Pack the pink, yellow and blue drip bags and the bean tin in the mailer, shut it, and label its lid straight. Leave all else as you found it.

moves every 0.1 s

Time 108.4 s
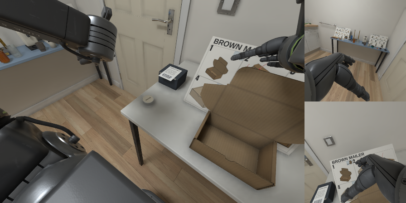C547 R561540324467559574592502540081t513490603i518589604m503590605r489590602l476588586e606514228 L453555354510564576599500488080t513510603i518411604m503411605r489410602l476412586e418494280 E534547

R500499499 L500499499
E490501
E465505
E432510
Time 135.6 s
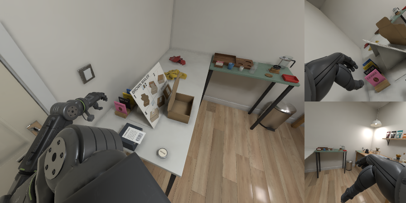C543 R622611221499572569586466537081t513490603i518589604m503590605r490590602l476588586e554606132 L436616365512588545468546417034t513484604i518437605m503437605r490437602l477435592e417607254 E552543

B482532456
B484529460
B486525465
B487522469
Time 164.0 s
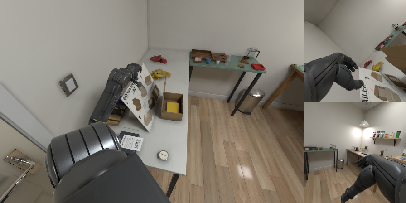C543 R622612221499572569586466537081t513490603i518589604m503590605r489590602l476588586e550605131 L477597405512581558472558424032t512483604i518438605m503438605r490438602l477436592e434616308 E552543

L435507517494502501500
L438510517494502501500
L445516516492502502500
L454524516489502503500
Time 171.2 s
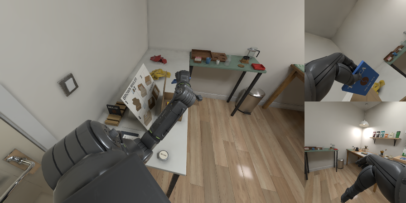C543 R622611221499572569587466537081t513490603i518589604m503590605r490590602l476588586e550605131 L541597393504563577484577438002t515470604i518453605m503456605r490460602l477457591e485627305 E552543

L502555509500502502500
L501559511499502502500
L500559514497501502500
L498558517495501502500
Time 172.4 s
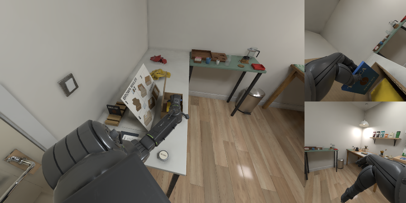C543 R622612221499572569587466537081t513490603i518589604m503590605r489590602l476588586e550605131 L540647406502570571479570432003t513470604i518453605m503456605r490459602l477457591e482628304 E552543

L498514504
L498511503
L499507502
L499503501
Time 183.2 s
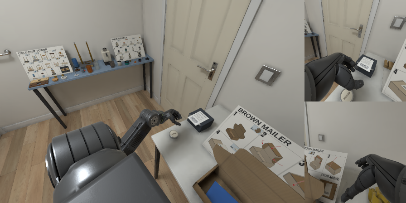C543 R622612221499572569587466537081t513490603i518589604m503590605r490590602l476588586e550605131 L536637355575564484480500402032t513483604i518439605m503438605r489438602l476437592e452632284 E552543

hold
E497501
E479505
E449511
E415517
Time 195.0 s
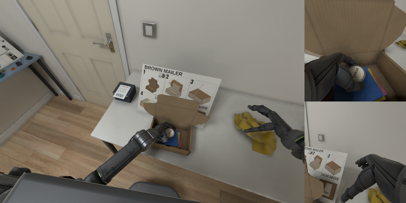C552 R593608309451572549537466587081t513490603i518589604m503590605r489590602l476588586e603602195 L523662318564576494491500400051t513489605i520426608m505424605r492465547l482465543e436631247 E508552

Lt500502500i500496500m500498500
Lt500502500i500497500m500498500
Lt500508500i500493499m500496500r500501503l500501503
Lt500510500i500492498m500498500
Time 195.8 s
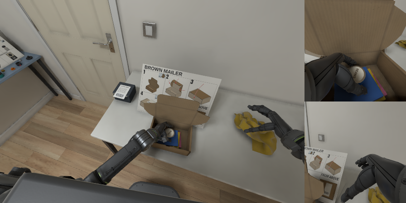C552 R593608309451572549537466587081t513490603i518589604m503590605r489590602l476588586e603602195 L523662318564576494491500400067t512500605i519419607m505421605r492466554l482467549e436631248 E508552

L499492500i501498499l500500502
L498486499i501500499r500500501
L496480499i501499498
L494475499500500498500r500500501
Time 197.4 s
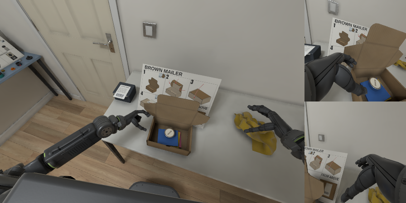C552 R594609309451572549537466587081t513490603i518589604m503590605r489590602l476588586e604602195 L492639322581557486483500402066t512500605i520422605m505421605r492466556l482467550e397611255 E508552

Li500499500
Lt500503500i499497500m500498500r500501504l500500501
Lt500506499i498493500m499494500r499499521l501503511
Lt500509499m499491500r498480541l499492531
Lt500508499i499493499m499491500r497450540l494465538
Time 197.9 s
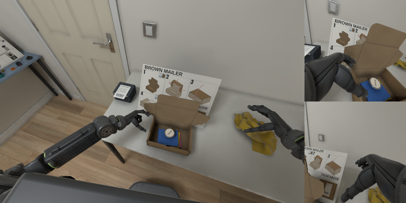C552 R594608309451572549537466587081t513490603i518589604m503590605r490590602l476588586e604602195 L492639322581557486483500402075t512504604i519416605m505417605r492468570l483470558e398611255 E508552

Li499496499r499450523l493448523
Lm499498500r500465504l495458505
Lr500485498l499477495
Lr500493499l500491496
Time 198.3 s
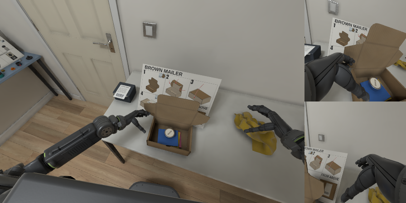C552 R594608309451572549537466587081t513490603i518589604m503590605r489590602l476588586e604602195 L492639322581557486483500402080t512511603i518411604m503411605r490413602l476416588e398611255 E508552

hold
Ll500498499
B495501496
B483505487
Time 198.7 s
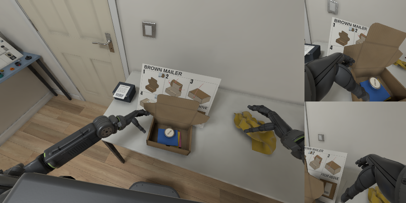C552 R593609309451572549537466587081t513490603i518589604m503590605r490590602l476588586e604602195 L492639322581557486483500402080t512511603i518411604m503411605r490410602l476412586e397611254 E508552

B468511477
B457514470
B455515468
B461513472
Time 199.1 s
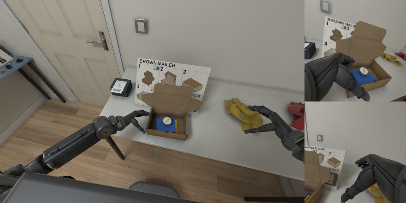C552 R594608309451572550537465586081t513490603i518589604m503590605r489590602l476588586e605602199 L493638323581557486483501402080t512511603i518411604m503411605r490410602l476412586e398611257 E508552

B474508481
hold
hold
hold
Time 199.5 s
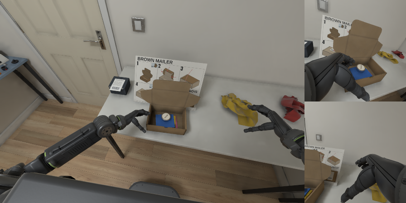C552 R594608310451572549537466586081t513490603i518589604m503590605r490590602l476588586e604602196 L493639323581557486483500402080t512511603i518411604m503411605r490410602l476412586e398611256 E508552

hold
hold
hold
hold
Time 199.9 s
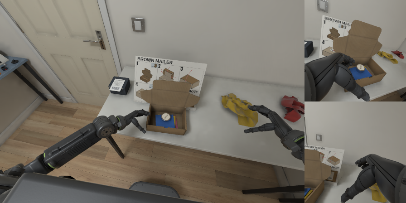C552 R594608309451572549537466586081t513490603i518589604m503590605r489590602l476588586e604602195 L493639323581557486483501402080t512511603i518411604m503411605r490410602l476412586e398611256 E508552

hold
hold
hold
hold
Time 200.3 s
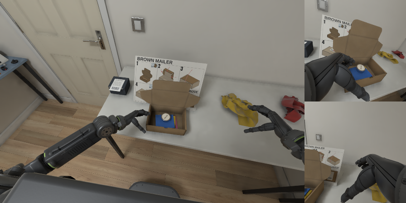C552 R594609309451572549537466587081t513490603i518589604m503590605r489590602l476588586e604602194 L492639322581557486483500402080t512511603i518411604m503411605r490410602l476412586e397611255 E508552

hold
hold
hold
hold
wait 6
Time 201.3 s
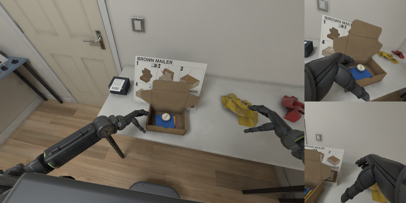C552 R594608309451572549537466587081t513490603i518589604m503590605r489590602l476588586e604602195 L492639322581557486483500402080t512511603i518411604m503411605r490410602l476412586e398611255 E508552

R489502515496495505500t500502501i500498501m500497500r500497500l500498501 L490488515t500493501i500507501m500503500r500503500l500502501
R478506532493491509500t500508501i500492501m500492500r500492500l500494503 L480476532t500487501i500512501m500508500r500509500l501506503
R470509545490487513500t500511501i500488501m500488500r500488500l500492504 L473467545t500485501i500514501m500512500r500512500l501508504
R469509549489487514500t500512500i500488500m500488500r500488500 L471465549t500487500i500512500m500512500r500511500
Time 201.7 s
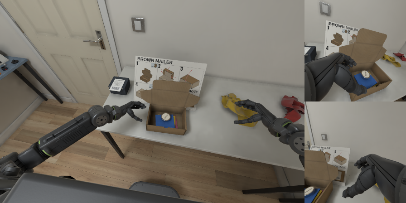C552 R586611320438569537530477593067t513499605i518578606m503580605r490580602l476581589e610601206 L486631333581558486483500402061t512497604i517425605m503421605r490420602l477419589e394606262 E508552

R469509549488486514500t500512500i500489500m500488500r500488500l500494503e515500568 L471464548t500487500i500512500m500512500r500511500l500507503
R469508547488487514500t500512500i500489500m500488500r500488500l500491502 L472465546t500493500i500511500m500512500r500511500l500510502
R469509545489487513500t500512500i500489500m500488500r500489500l500488502 L476468544t500493500i500505500m500511500r500512500l500511501
R470510544490488512500t500512499i500496500m500498500r500495500 L483475542i500503500m500505500r500505500l500507500
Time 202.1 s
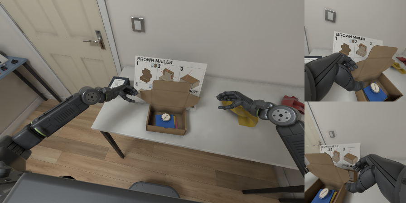C552 R575614336423561516517495598039t513514604i518565606m503565605r490565602l477569592e613603229 L477620349581558486482500402038t512486604i517436605m503435606r490434602l477431592e392598272 E508552

R471512541494491508500t499500500i500499500m500499500l500499500 L495486538t500499500m500500499r500504500l500504500
R473513539t500499500i500499500m500499500r500498500l500497500 L508497534t501492499i500506499m500501499l500503500
R475515536t501513498i500490499m500494499 L519506529500500500500t501500500i500501500m500501500
R478515532500500500500t500501500i500498500m500498500l500500499 L524512525t501492499i500504500m500504500
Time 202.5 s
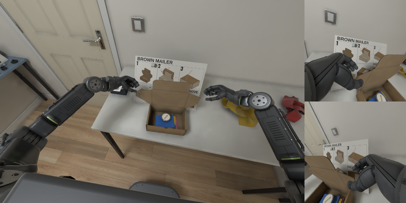C552 R567618347419557509511500599032t513518604i518562605m503564605r490563602l477566592e606607246 L479618360581557485482500402031t513482604i517440605m503436605r490436602l477435592e399600280 E508552

R485510521t501509498i500495499m500497499l500499500 L519510516t499502500i500498500m500502500
R492505510t500494501i500503500m500501500 Li500498500m500501500
Ri500503500
Rm500501501
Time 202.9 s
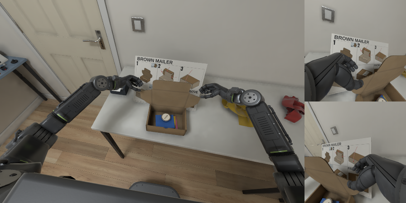C552 R563621353419558509511500599032t513518604i518562605m503563605r490563602l477565592e602608252 L484621364581557485482500402033t512483604i517438605m503438605r490436602l477435592e405602284 E508552

hold
hold
hold
R494504500t500506500i500496500m500494500r500495500l500496500 L506504498t500496500i500505500m500504500r500505500l500505500
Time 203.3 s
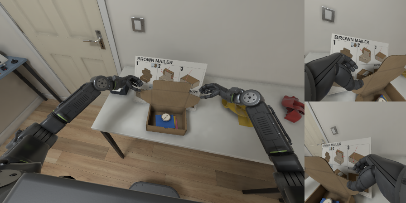C552 R563621353419558509511500599033t513516605i518563605m503563606r490563602l477565592e602608252 L484621365581557485482500402033t512483604i517438605m503438605r490437602l477435592e405602284 E508552

R488507499 L511507496
R483510500i500496500m500494500r500495500l500496500 L515510495t500496500i500505500m500505500r500506500l500505500
R483510500t500505500i500496500m500494500r500495500l500496500 L515510495t500497500i500505500m500504500r500506500l500505500
R485510500t500504500i500496500m500494500r500495500l500495500 L514510495t500497500i500505500m500504500r500506500l500505500
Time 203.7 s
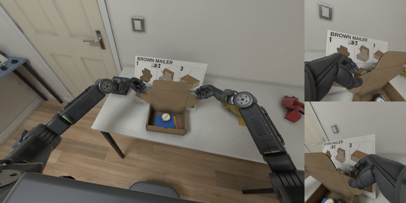C552 R558625354419558509511500599019t513524605i518557605m503554606r490556602l477559592e600610252 L489625363581557485482500402022t512479604i517445605m503444605r490445602l477442592e407604284 E508552

R488508500t500504500i500496500m500494500r500495500l500495500 L512508496t500497500i500505500m500504500r500506500l500505500
R491506500t500504500i500496500m500494500r500495500l500494500 L509506497t500497500i500505500m500505500r500506500l500505500
R494504500t500505500i500496500m500494500r500495500l500494500 L506504498t500497500i500505500m500505500r500506500l500505500
R496502499t500505500i500495500m500494499r500495500l500494500 Lt500496500i500505500m500505500r500506500l500505500
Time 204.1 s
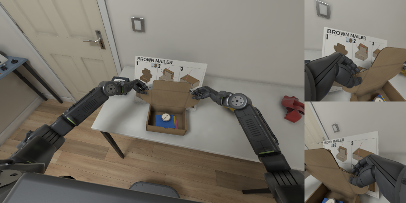C552 R555627354419558509511500599008t513529605i518552605m503547606r490549602l476552592e598612253 L492627363581557485482500402012t513475604i517451605m503450605r490452603l477449592e409606284 E508552

Rt500505500i500495500m500494499r500494500l500494500 L501500499t500496500i500505500m500505500r500506500l500505500
Rt500505500i500495500r500494500l501493500 Lt500496500i500506500m500505500r500505499l500505500
Rt499500500i500495500m500500499 Lt500496500i500505500m500505500l500505500
Ri500495500m500500499 Lt500496500m500505500
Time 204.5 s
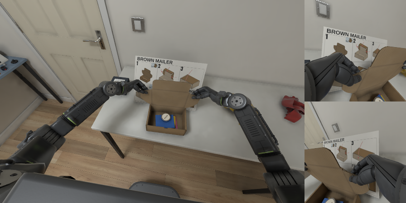C552 R554627354419558509511500599002t513531605i518547605m503544605r489544603l477545592e597612253 L492627363581557485482500402003t513471604i517456606m503455605r490457602l476454592e409606284 E508552

R499499499500501500500t500504499m500499500l500498499 L500499498500498500500t500496500r500501500
R499500496500508500500t501512496i500497498m500497499r500498499l500497499 L500500496500492500500t500496498i500504498m500500499r500505500l501505500
R498500493500515500500t502519493i499494497m500495498r500497499 L500500493500485500500t501488495i499508497m500502498
R497499491500521500500t502523490i499491495m501494497r501496498l500498500 L501500490500480500500t502481492i499511495m500504497r501503498
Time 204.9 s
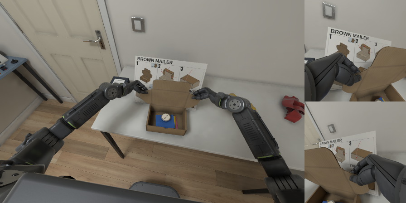C552 R554627353420558518522500598000t513533605i517544605m503544605r489543603l477542592e598613250 L492627362582558494493500400000t513469604i517458605m503457604r489459603l477459592e409607282 E508552

R496499491500523500500m501494497l500499500 L501499489500478500500t502480492i499511495r501505498
R496499492501523501500t502521491m501493497 L502499490501477499500r501504498
R495499492501523501500i500492496l501498499 L503499491501476499500m501503499
R494499492500524501500 L504500491500475499500r501504498l501502499
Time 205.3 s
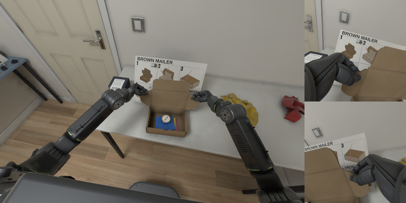C552 R553627351427558536544500590000t513533604i517544604m504543605r490543602l477542592e592619242 L492627360581558514516501401000t513469604i517458605m503458604r489459603l477459592e413616273 E508552

R493499492500524501500 L504500490500475499500
R492500492500524501500 L505500490500476499500
R491500492500524500500 L506500489500476500500
R490501490500524500500e448516489 L507501488500476500500e547520474
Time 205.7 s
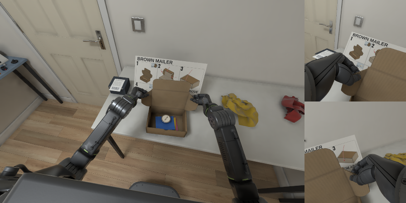C552 R552627349442558557570500571000t513534604i518545605m504544605r490542602l477541591e575628237 L493627357572557539547501412000t513468604i518458605m504458604r489460602l477460592e428626263 E508552

R488502488501524500500e457511488 L508503485500476499500e539514479
R487504485501524501500e466508487 L509504482501476499500e529509483
R485505483502523501500e470506487 L510506480501476499500e523506487
R483507483503522501500e472504486 L511508479503478499500i499512495r501504498l499500500e521505487
